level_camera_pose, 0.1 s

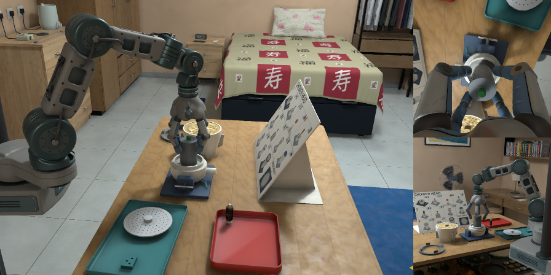R -50 537 1133, 0 100 0, -75 0 66, 67, tips 0 -43 158, 43 0 157, 0 43 157, -43 0 157. Base. Camera 675, 0 41 91, 100 -1 0
R488634533500600500425500566067t500500500i500500500m500500500r500500500 B500500500

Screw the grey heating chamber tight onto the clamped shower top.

R488634533500600500425500567042t500513500i488500500m500488500r512500500
